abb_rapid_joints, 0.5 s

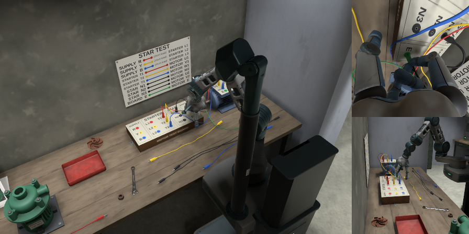R joints 42 -66 25 120 21 17 43, 599 -56 860, 38 -20 -90, 79 -44 43, 54, tips 0 -96 156, 11 0 151, 0 -23 98, -4 0 149. Torso joints 570. Base. Camera -532 624 2006, 67 -32 -67, -49 -87 -7
MoveAbsJ [42.5,-65.8,24.9,119.9,20.6,17.5,42.8], vmax, fine, tool0;
g_MoveTo 53.7;
Set_thumb [0.0,-96.1,156.4];
Set_index [11.5,0.0,151.3];
Set_middle [0.0,-23.4,97.9];
Set_ring [-4.4,0.0,149.2];
Set_torso [570.3];
Set_base [0.0,0.0,0.0];

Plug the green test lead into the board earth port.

MoveAbsJ [42.3,-65.6,25.9,119.7,20.4,17.1,42.8], vmax, fine, tool0;
g_MoveTo 54.0;
Set_index [22.9,0.0,150.2];
Set_middle [0.0,-23.9,97.9];
Set_ring [-21.1,0.0,153.2];
Set_base [-0.1,0.0,0.0];
